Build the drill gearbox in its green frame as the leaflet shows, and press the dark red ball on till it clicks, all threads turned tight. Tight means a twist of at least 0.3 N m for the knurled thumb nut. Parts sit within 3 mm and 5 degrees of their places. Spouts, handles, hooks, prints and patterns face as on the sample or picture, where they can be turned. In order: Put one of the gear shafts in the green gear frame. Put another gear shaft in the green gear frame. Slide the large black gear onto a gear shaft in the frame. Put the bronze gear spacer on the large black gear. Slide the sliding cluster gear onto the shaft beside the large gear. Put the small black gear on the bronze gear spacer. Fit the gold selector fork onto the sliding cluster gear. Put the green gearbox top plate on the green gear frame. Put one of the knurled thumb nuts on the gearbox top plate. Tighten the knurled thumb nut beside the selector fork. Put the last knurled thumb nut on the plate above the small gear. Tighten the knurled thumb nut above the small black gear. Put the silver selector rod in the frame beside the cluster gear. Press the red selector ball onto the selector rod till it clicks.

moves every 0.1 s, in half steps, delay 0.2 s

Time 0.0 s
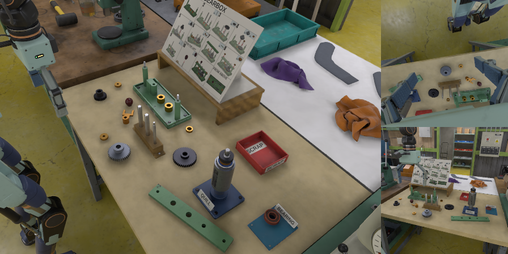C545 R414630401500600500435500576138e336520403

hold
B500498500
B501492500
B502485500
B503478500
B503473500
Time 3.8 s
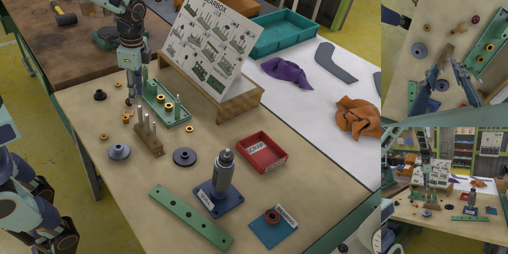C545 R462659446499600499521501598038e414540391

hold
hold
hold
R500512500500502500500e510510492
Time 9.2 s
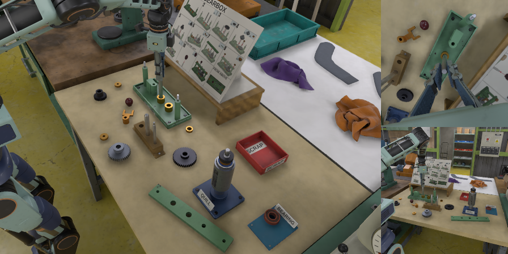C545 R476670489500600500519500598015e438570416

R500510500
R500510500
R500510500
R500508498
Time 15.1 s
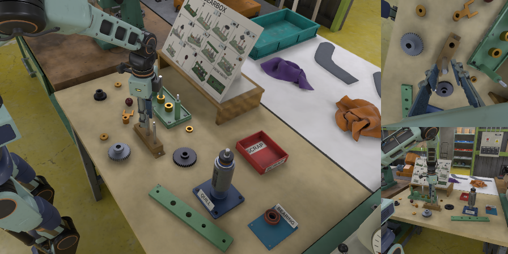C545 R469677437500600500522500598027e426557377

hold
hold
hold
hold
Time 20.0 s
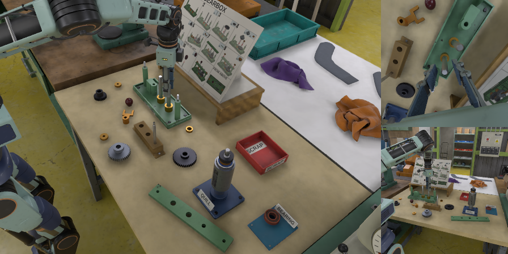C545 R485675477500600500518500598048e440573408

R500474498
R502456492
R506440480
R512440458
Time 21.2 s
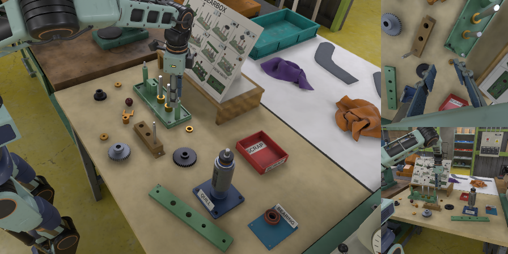C545 R494666445500600500519500598048e435567386

R524558420
R522556430
R518552438
R512546456
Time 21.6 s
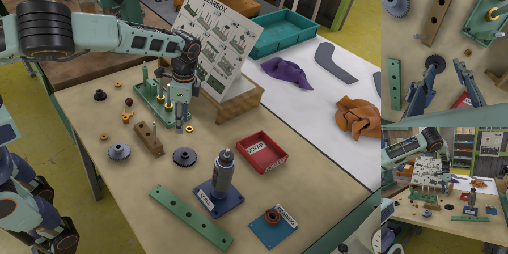C545 R500678427499600500520500598048e436574377

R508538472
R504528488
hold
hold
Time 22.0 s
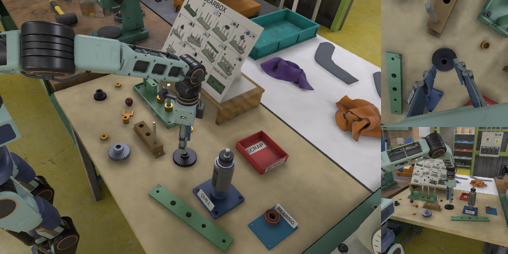C545 R502687419499600500520500598048e437579375

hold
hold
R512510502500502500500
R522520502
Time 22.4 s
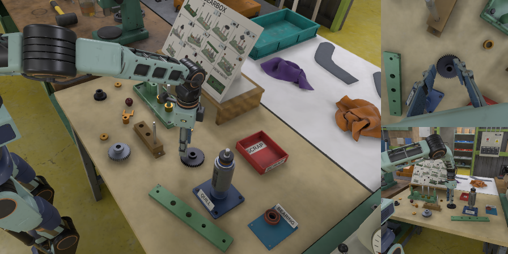C545 R502688418500600500520500598048e437579375

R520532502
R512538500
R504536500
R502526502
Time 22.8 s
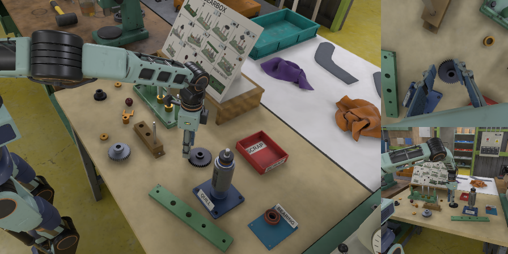C545 R506693419499600500521500598048e439585377

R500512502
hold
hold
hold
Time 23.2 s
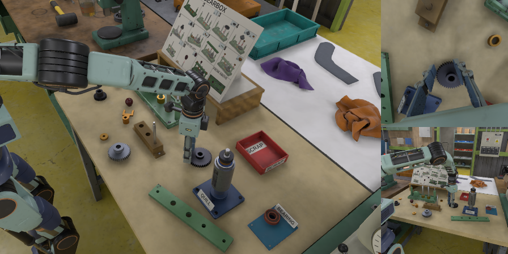C545 R506697419500600500521500598048e440587377

R500488500
R500474500
R500464500
R500464500
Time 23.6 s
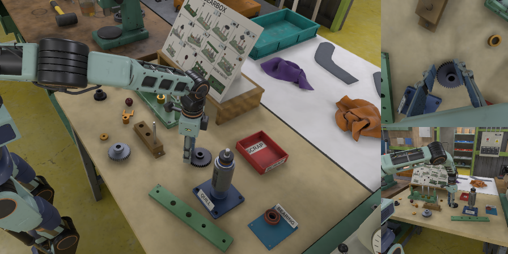C545 R506696419500600500521500598048e440586377

R500470500
R500478500
R500490500
hold
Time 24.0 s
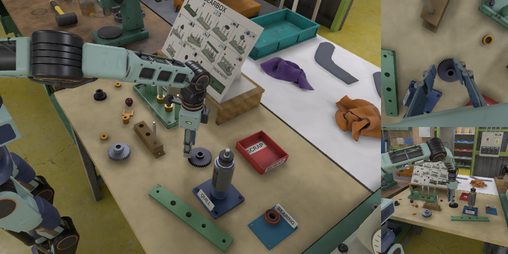C545 R506689419500600500521500598048e438582376

R500500500
hold
R502498500
R512492500
R524486500
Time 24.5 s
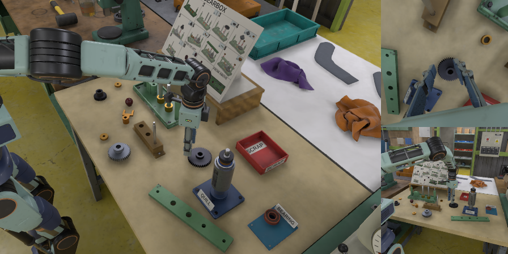C545 R506688419500600500521500598048e438582376

R536488502
R542496502
R534508500
R518516500
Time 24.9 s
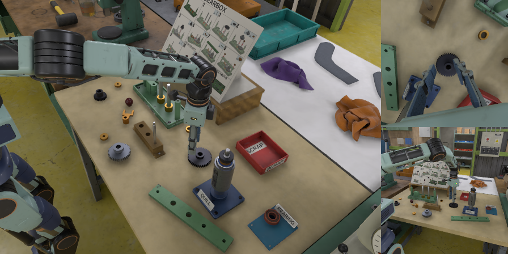C545 R512685419500600500521500598048e441585380

R506512500
hold
hold
hold
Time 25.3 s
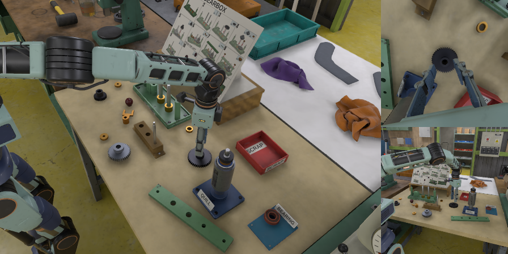C545 R515688419499600500521500598048e442588382

R502512498
R502526498502500498500
R500534500
R500534500
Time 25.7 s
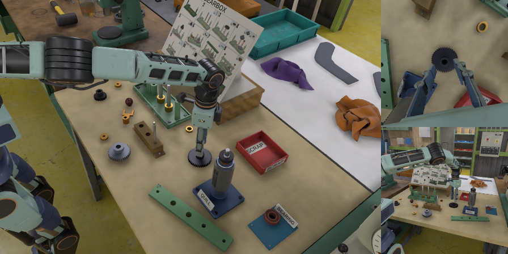C545 R516689419500600500521500598048e442590382

R500530502
R500524500
hold
hold
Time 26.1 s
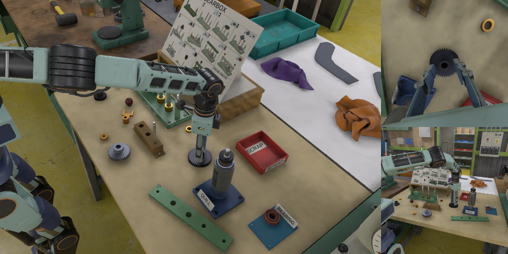C545 R516696419500600501521499598048e443593382

hold
R500500500500500500472
hold
hold
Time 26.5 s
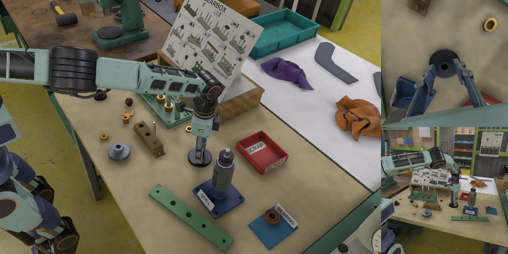C545 R516697419501600501521499598048e443593382

hold
hold
hold
hold
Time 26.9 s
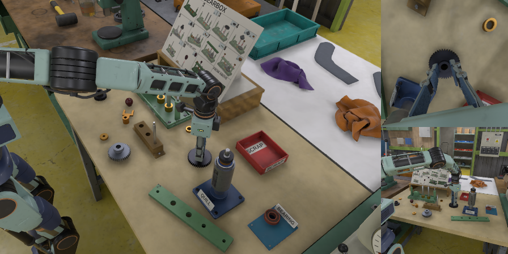C545 R516697419501600501521499598029e443594382

hold
R500490500
R500470502
R498440508
R490418518
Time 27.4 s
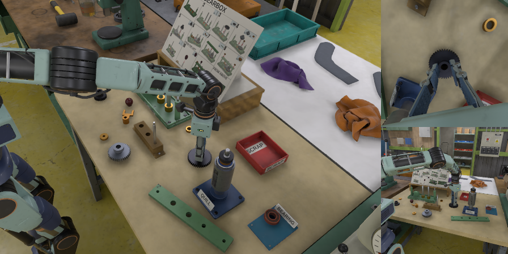C545 R516696419500600501521499598029e442592382

R482406534
R474408550
R466414564
R460424576
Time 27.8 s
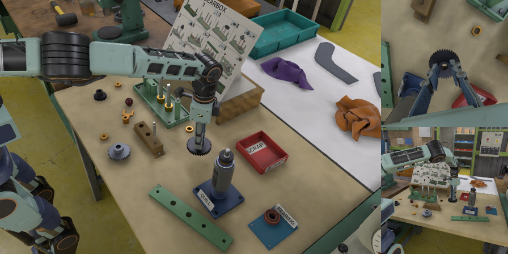C545 R513680424501600501521499598029e440580382

R458436582500498500500
R456444586
R452450590
R452458592e494470548
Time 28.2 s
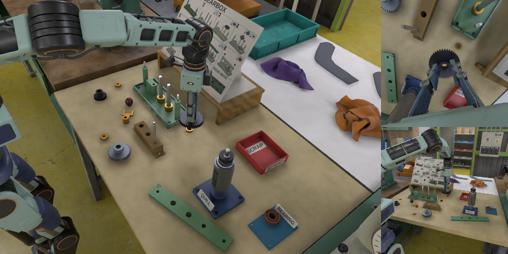C545 R504665441501600500520500598029e437570388

R452470594500498500500e494476552
R450480594e496482552
R452488590e498490550
R458492578e500494546
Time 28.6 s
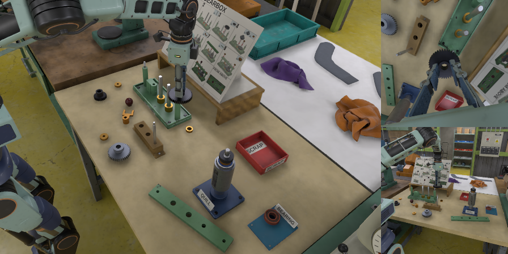C545 R493658461501600500519500598029e436565399

R470502558
R482514536
R492516514
R496506504
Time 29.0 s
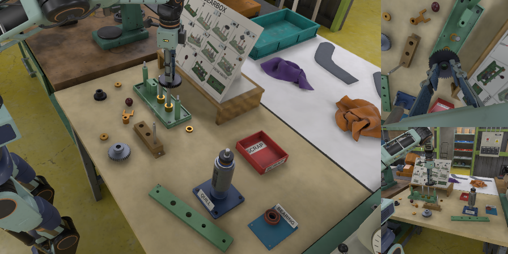C545 R485658476501600500519500598029e436565407

R498498500
hold
hold
R500498500
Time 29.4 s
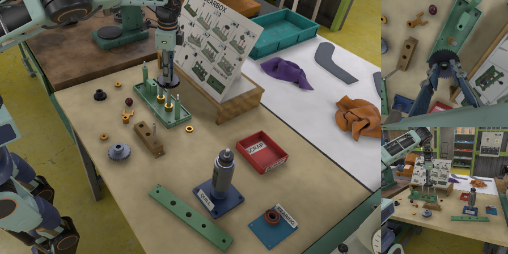C545 R485660477501600500519500598029e436565407

R500502500500498502500
R500506500
R500508500500500500500
R500506500
R498504500
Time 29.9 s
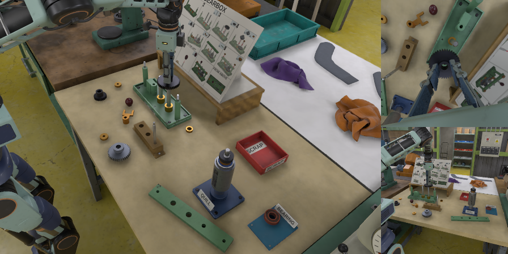C545 R485662477500600500518500598029e437567407

R500504500
R500506500
R500506500
R500506500
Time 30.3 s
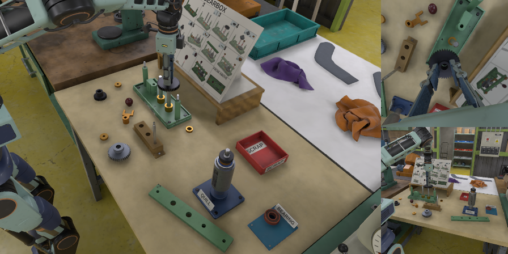C545 R485664477500600500519500598029e437568408

R500504500
hold
hold
hold
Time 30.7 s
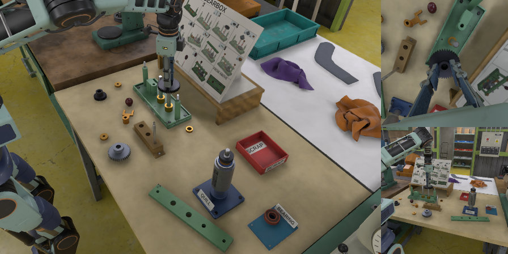C545 R485666477500600500519500598029e438568408

hold
R498510498
R498526498
R500540500
R500546502
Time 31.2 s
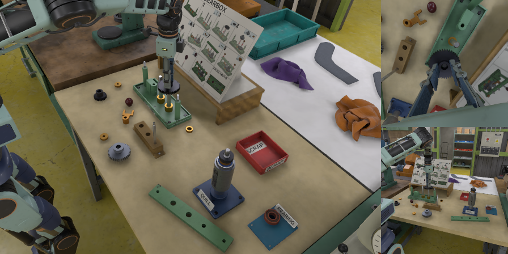C545 R485669477500600500519500598029e438570408

R498554500
R500556498
R500548498
R500538500
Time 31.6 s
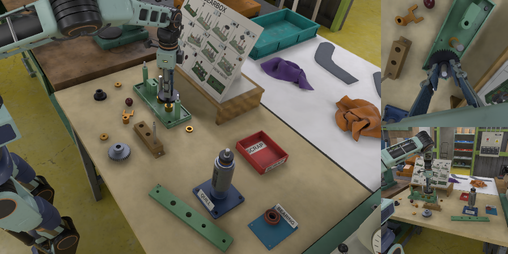C545 R485681477500600500519500598029e441576409

R498528500
R498518500
R498506500
hold
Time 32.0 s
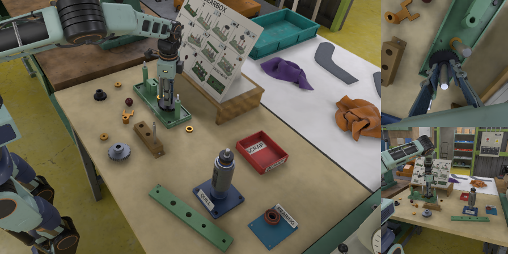C545 R485688477500600500519500598029e442580410

hold
R500496500
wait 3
R500500500500500500512
hold
hold
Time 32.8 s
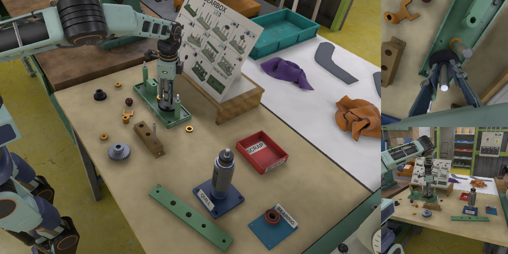C545 R485688477500600500519500598029e442580410

hold
hold
R500486500
R500468500
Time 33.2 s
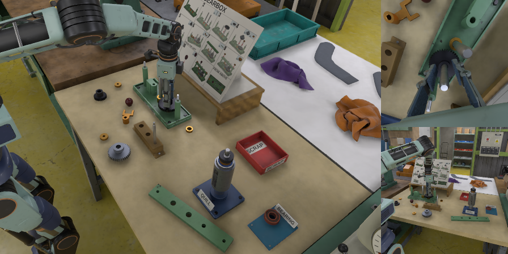C545 R485688477500600500519500598041e442580410

R500444500
R500426498
R504412492
R512408484
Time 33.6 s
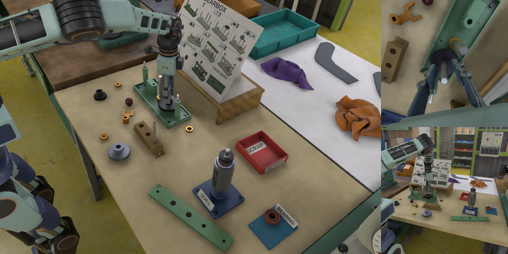C545 R485679477500600500519500598041e440574408

R530420464
R548446444
R560478428
R564508424
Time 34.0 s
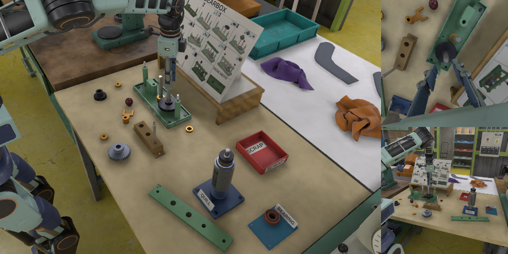C545 R489662472501600500519500598041e438568403

R558540430
R550564442
R534584462
R518592478
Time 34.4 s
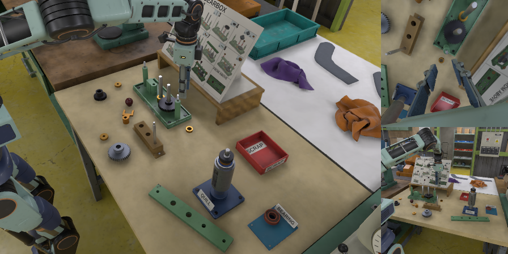C545 R502665457500600500519500598041e440575398

R508588490
R502574498
R500558500
R498542502
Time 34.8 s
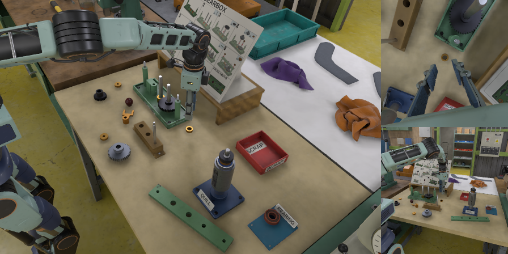C545 R506684452500600500519500598041e444586398

R498522500
R500508500
hold
hold
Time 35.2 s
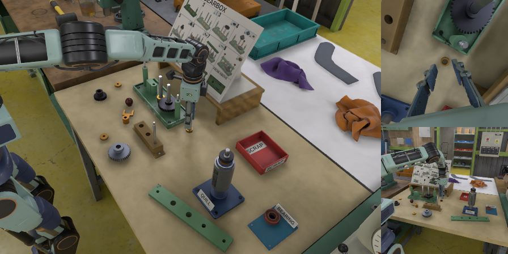C545 R506691452500600500519500598041e445589398

R500512502500502500500
R500524502
R500532500
R500532500
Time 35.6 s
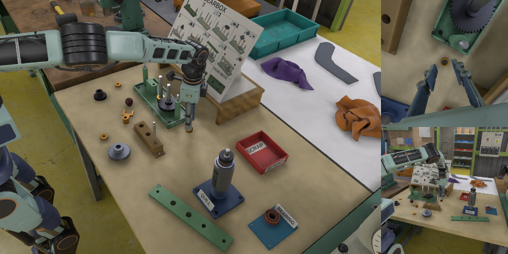C545 R506694453500600500520500598041e445590399

R498528500
R500520500
R500512500
hold
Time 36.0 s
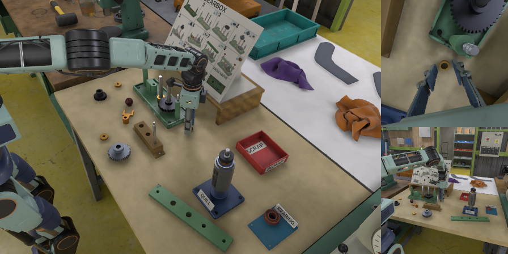C545 R506700453500600500520500598041e446594399

hold
hold
R500498498500500500475
hold
R500500500
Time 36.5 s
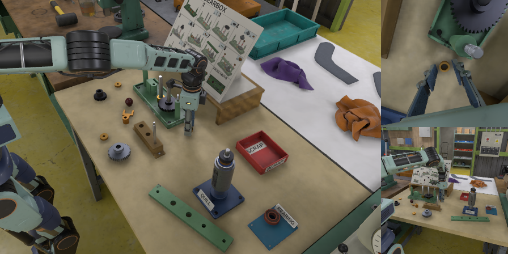C545 R506700453500600500520500598038e446594399

hold
hold
hold
R500490500
